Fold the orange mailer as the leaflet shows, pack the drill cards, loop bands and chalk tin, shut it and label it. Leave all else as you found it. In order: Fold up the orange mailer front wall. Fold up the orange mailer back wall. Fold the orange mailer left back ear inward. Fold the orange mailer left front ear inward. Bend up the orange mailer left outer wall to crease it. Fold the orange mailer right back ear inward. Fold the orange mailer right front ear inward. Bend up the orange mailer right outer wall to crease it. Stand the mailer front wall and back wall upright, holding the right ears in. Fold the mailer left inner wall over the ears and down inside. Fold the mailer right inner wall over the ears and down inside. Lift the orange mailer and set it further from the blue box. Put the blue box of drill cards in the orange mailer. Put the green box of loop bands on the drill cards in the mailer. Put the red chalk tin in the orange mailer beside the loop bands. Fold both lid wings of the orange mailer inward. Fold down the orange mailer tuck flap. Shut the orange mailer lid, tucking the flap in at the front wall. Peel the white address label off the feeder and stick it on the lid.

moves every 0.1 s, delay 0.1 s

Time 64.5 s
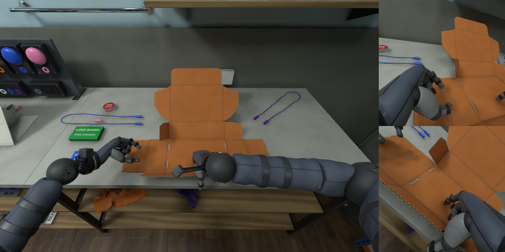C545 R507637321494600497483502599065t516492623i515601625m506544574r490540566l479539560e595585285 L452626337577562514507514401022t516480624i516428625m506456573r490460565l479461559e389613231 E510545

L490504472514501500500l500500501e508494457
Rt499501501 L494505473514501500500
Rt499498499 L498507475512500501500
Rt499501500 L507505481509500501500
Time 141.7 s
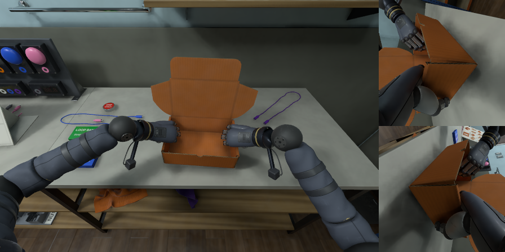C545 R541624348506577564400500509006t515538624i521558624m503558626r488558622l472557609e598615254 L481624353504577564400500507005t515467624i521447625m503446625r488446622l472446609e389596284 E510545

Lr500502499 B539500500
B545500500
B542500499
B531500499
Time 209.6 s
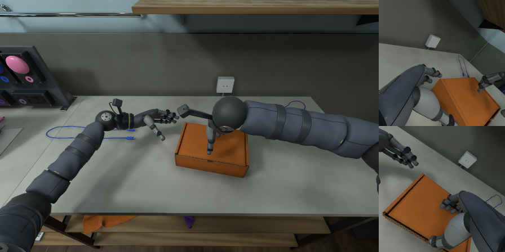C545 R520608334491599493515509599066t515506625i521586626m504588626r488588622l472590609e595563291 L480614357586540467463503407096t515511623i521399625m504384620r488398621l472399604e400610280 E510545

R550490483506494503500 L487491494514493511500i500512500r500513500
R551489483506495502500 L487491494514493510500t500497500i500511500r500512500l501508503
R553490483506495503500 L488491494514494510500t500492500i500510500r500512500l501510502
R553490483507494503500 L488491493514494511500t500491500i500511500r500512500l500513501
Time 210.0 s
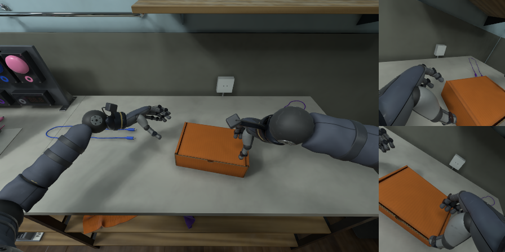C545 R543603326486599501506500600066t515506625i521586625m504587626r488588622l472590609e620561271 L475610356580558486471517406087t515501625i521414626m504384620r488414621l473410609e390605273 E510545

R552490483507494503500 L488492493514493511500t500491500i500511500r500512500l500511500
R551489483506494503500e528487428 L488492493514493510500t500492500i500510500r500505500l500508499
R551489483506494503500 L488492494514493510500t500492500r500504500l500503500
R547491485506495503500 L488492494514493511500t500492500l500502500
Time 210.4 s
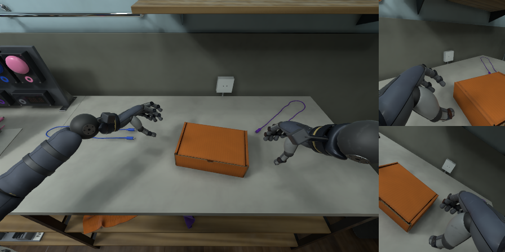C545 R565599319481598510497489599066t515506625i521586625m504587626r488588622l472590609e635558241 L469607354570571508477533409069t515489625i521427626m504384620r488426621l473425609e382599267 E510545

R541493487505496503500 L489492494514493511500t500492500
R527495492503498502500 L488492494514493510500t500501499i500502499m500502501r500486500l500490500
R511498497 L488493494514493510500t501489498i500508499m500507503r500487500l500488500
L488494495514493511500t500496500i500499500m500505503r500504500l500502499
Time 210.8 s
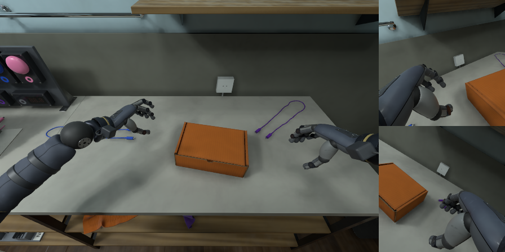C545 R579596315477596515493483598066t515506625i521586625m504587626r488588622l472590609e638555218 L463604352556577531480549415060t515483625i521430625m504386621r488420622l473419610e379599260 E510545

L488494495514493511500t500497500m500511504r500508500l500509499
L489494494514493511500m500511503r500505500
L489494493514493511500i500499500m500510502r500503500l500503500
L489494494514493511500m500511500
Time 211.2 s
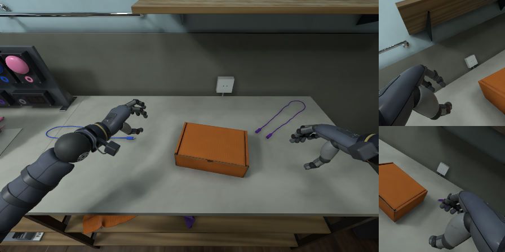C545 R579596315477596515493483598066t515506625i521586625m504587626r488588622l472590609e638555217 L458601350539575552479563425050t515478624i521428625m504399625r488425622l473425609e381605251 E510545

L489494495514494511500m500512500
L492496496510496508500m500512500
L497499498504498503500m500512500
Lt500502500m500512500
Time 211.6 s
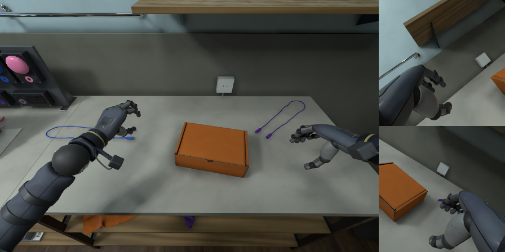C545 R579596315477596515493483598066t515506625i521586625m504587626r488588622l472590609e638555217 L453598349525569567476572435043t515478624i521429625m504413625r488427622l473426609e386611244 E510545

Lm500512500
Lt500491498i500505499m500501499
Lt499500500i501500500m500498500
Lt500496500i500502500m500502500 B500500501
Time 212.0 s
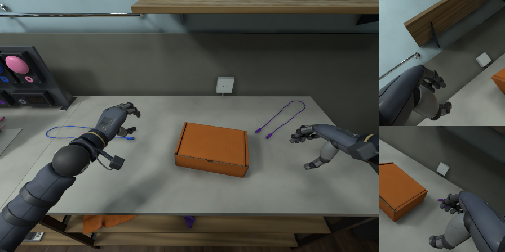C545 R579596315478596515493483598066t515506625i521586625m504587626r488588622l472590609e638555217 L453598349525569567476572435033t515475623i521431625m504423625r488428622l473426609e386611243 E510545

Lt501484496i499508498m500509499 B499500504
Lt500502500i500498500m500504500 B497500511
Li500495501m500502500 B495500518
B493500525
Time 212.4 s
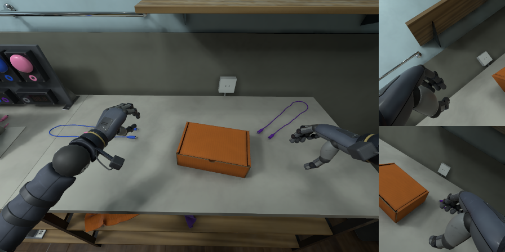C545 R579596314477596515493483598066t515506625i521586625m504587626r488588622l472590609e638555216 L453598349525570567476572435026t515471623i521432625m504428625r488428622l473426609e386611244 E510545

R499499500 L498499499t500504501 B492500532
B490500538
B488500544
B487499550
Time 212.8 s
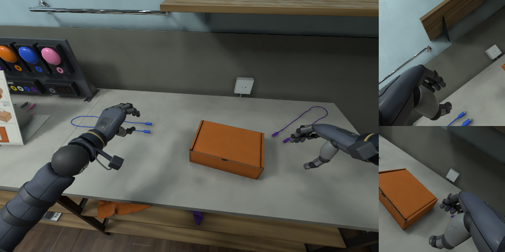C545 R579596315477596515493483598066t515506625i521586625m504587626r488588622l472590609e638555215 L453598349525570567476572435035t515478624i521428626m504428625r488428622l473426609e386611245 E510545

R499500500 B486499556
B484499560
B483499563
L499500499500499500500 B482499568
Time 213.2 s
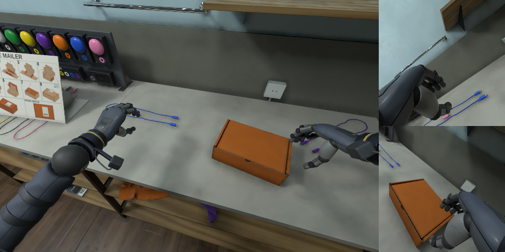C545 R579596315477596515493483598066t515506625i521586625m504587626r488588622l472590609e638555215 L453598349525570567476572435035t515478624i521428626m504428625r488428622l473426609e387611246 E510545

R500499499501499500500 B481499572
B479499576
B479498579
B478498582
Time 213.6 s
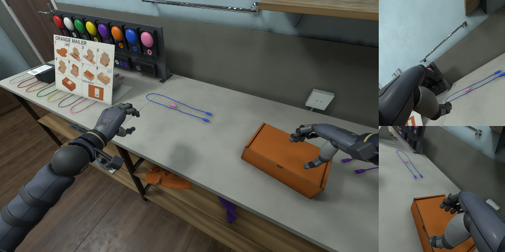C545 R579596315477596515492482598066t515506625i521586625m504587626r488588622l472590609e638555214 L453598348525570567476572435035t515478624i521428626m504428625r488428622l473426609e388611247 E510545

B478498583
R500500500 B478498583
R500500500 B478498584
B477498584
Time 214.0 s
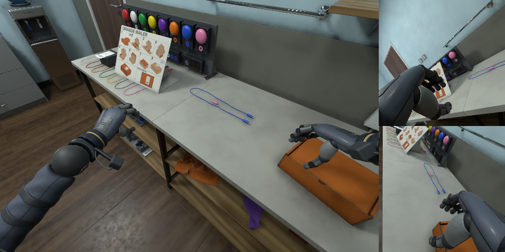C545 R579596315477596515492482598066t515506625i521586625m504587626r488588622l472590609e638555217 L453598349525570567476572435035t515478624i521428626m504428625r488428622l473426609e386611243 E510545

B477498583
B478498582
B479498580
B479498578
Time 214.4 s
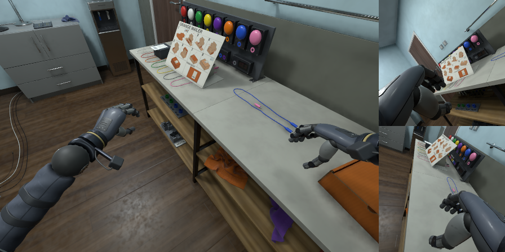C545 R579596315477596515492482598066t515506625i521586625m504587626r488588622l472590609e639555214 L453598349525569567476572435035t515478624i521428626m504428625r488428622l473426609e388611247 E510545

B480498575
B481498572
B482498568
B483498564
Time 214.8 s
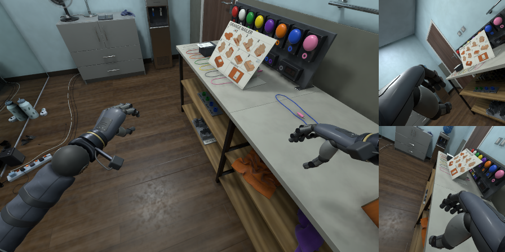C545 R579596315477596515492482598066t515506625i521586625m504587626r488588622l472590609e638555215 L453598349525569567476572435035t515478624i521428626m504428625r488428622l473426609e387611247 E510545

B484498560
R501500499 B485499555
L501500500 B486499549
B488499544
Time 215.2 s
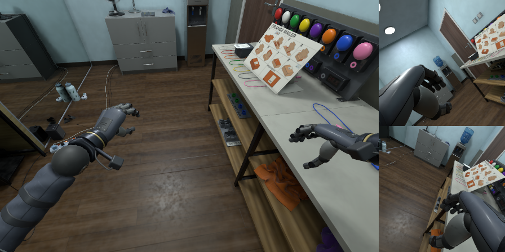C545 R579596315477596515492482598066t515506625i521586625m504587626r488588622l472590609e638555217 L453598349525570567476572435035t515478624i521428626m504428625r488428622l473426609e386611243 E510545

B490499539
B492499532
B494499526
R501500500 L501500500 B495499520
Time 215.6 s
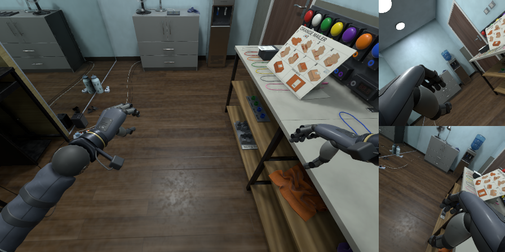C545 R579596315477596515492482598066t515506625i521586625m504587626r488588622l472590609e638555216 L453598349525569567476572435035t515478624i521428626m504428625r488428622l473426609e387612244 E510545

R501500500500501500500 B497499513
R501500499 L501500501500501500500 B499499506
L501500501 B502499502
B505499502
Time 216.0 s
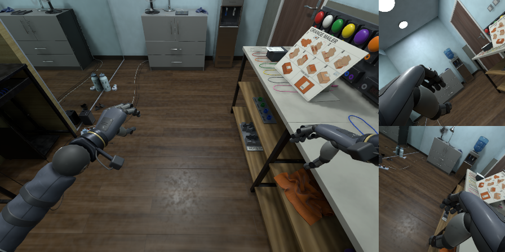C545 R579596315478596516493482598066t515506625i521586625m504587626r488588622l472590609e638555217 L453598349525569567476572435035t515478624i521428626m504428625r488428622l473426609e386611243 E510545

B510499503
B515499505
B519499508
B523500510
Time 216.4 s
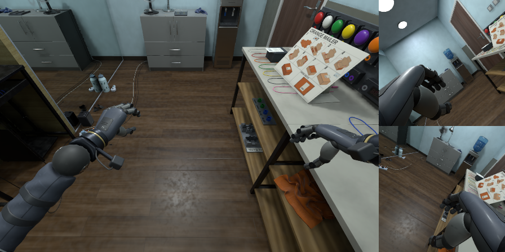C545 R579596315478596516493482598066t515506625i521586625m504587626r488588622l472590609e638555216 L453598349525569567476572435035t515478624i521428626m504428625r488428622l473426609e386611243 E510545

R500500501 B528500511
B532500512
B536500513
B540501515
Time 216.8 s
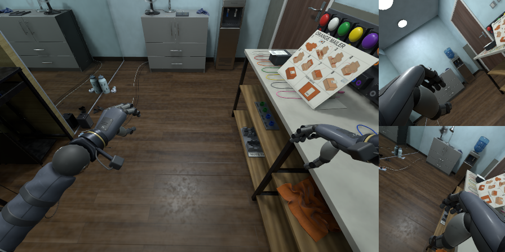C545 R579596315478596516493482598066t515506625i521586625m504587626r488588622l472590609e638555215 L453598349525569567476572435035t515478624i521428626m504428625r488428622l473426609e386611242 E510545

B544501516
B548501515
B551501514
B554502515
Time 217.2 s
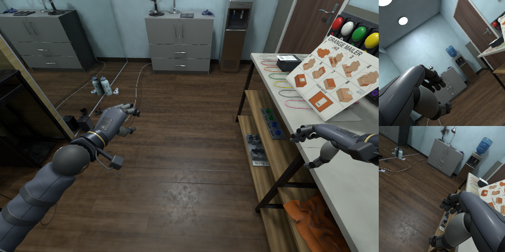C545 R579596315478596516493482598066t515506625i521586625m504587626r488588622l472590609e638555214 L453598349526569567476572435035t515478624i521428626m504428625r488428622l473426609e386611241 E510545

B557502515
B560502513
B563502511
B566502512
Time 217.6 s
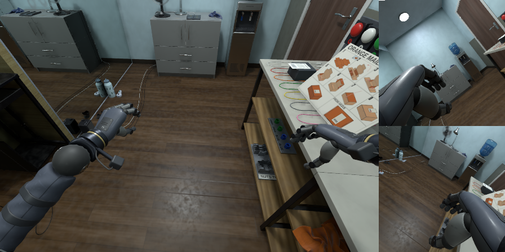C545 R579596315478596516493482598066t515506625i521586625m504587626r488588622l472590609e637555213 L453598349526569567476572435035t515478624i521428626m504428625r488428622l473426609e386611241 E510545

B568502511
B569502511
B571502511
B572502511
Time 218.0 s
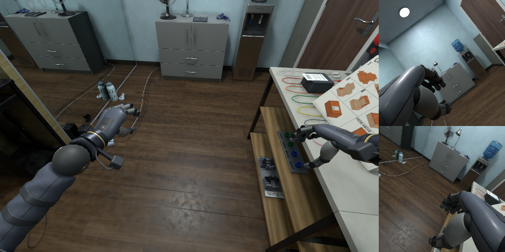C545 R579596315478596516493482598066t515506625i521586625m504587626r488588622l472590609e638555217 L453598349525570567476572435035t515478624i521428626m504428625r488428622l473426609e386611243 E510545

B573501510
B574501510
B575501512
B576502513
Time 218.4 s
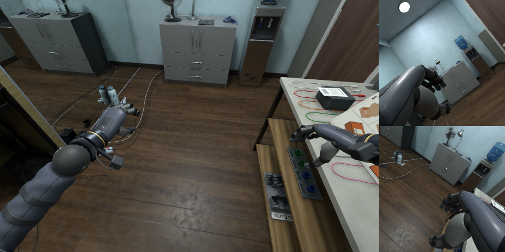C545 R579596315478596516493482598066t515506625i521586625m504587626r488588622l472590609e637555212 L453598349525570567476572435035t515478624i521428626m504428625r488428622l473426609e385611240 E510545

B576502512
B575501511
B574501510
B574501513
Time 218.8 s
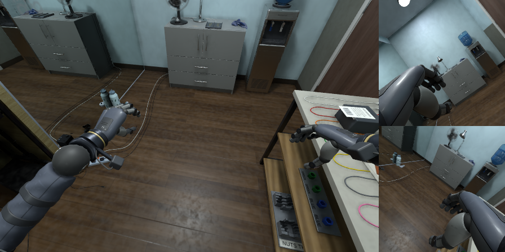C545 R579596315478596515493483598066t515506625i521586625m504587626r488588622l472590609e637555212 L453598349526570567476572435035t515478624i521428626m504428625r488428622l473426609e386611239 E510545

B573501513
B571501512
B569501512
B568501511
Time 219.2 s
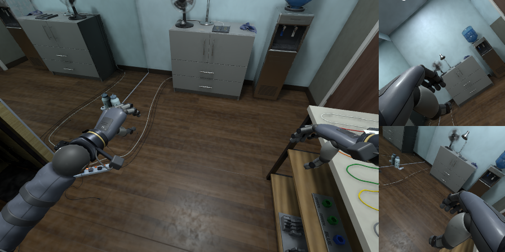C545 R579596315478596515493483598066t515506625i521586625m504587626r488588622l472590609e637555212 L453599349525570567476572435035t515478624i521428626m504428625r488428622l473426609e386611240 E510545

B566501510
B563501510
B561501510
B558501510
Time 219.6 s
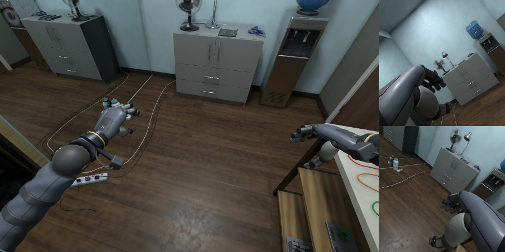C545 R579596315478596515493483598066t515506625i521586625m504587626r488588622l472590609e637555213 L453599349525570567476572435035t515478624i521428626m504428625r488428622l473426609e386611240 E510545

B555501509
B552501508
B549501507
B545501507
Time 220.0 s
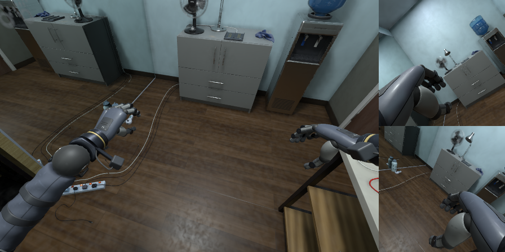C545 R579596315478596516493482598066t515506625i521586625m504587626r488588622l472590609e637555213 L453598349525570567476572435035t515478624i521428626m504428625r488428622l473426609e386611241 E510545

B541501505
B537500504
B533500503
B529500504
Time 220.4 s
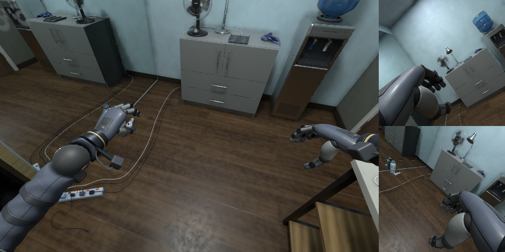C545 R579596315478596515493483598066t515506625i521586625m504587626r488588622l472590609e638555215 L453598349526570567476572435035t515478624i521428626m504428625r488428622l473426609e386611241 E510545

B524500504
B520500502
B516500502
B511500502
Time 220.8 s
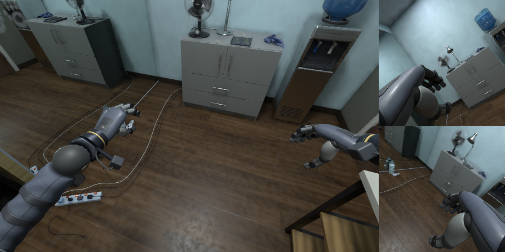C545 R579596315478596515493483598066t515506625i521586625m504587626r488588622l472590609e638555216 L453599349526570567476572435035t515478624i521428626m504428625r488428622l473426609e386611243 E510545

B507500502
hold
B501500498
B501500492
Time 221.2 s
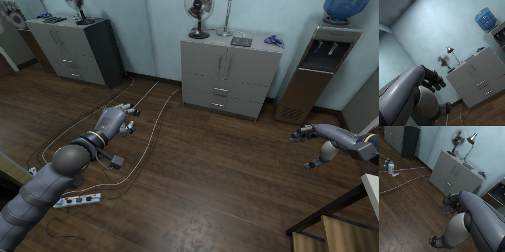C545 R579596315478596516493482598066t515506625i521586625m504587626r488588622l472590609e638555217 L453598349525570567476572435035t515478624i521428626m504428625r488428622l473426609e386611243 E510545

B502500485
B503500477
R501500500 B504500470
L501500500 B506500464
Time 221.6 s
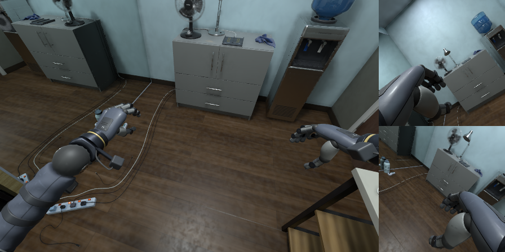C545 R579596315478596516493482598066t515506625i521586625m504587626r488588622l472590609e638555218 L453598349526570567476572435035t515478624i521428626m504428625r488428622l473426609e386611242 E510545

B507500458
B507500452
B508500446
R501500499 L501499500 B509500441
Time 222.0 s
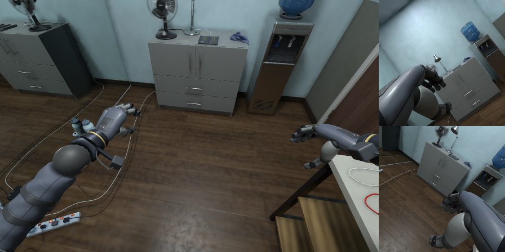C545 R579596315478596516493482598066t515506625i521586625m504587626r488588622l472590609e638555216 L453599349526570567476572435035t515478624i521428626m504428625r488428622l473426609e386611243 E510545

B509500436
B510499432
R500500499 B511499428
B512499425
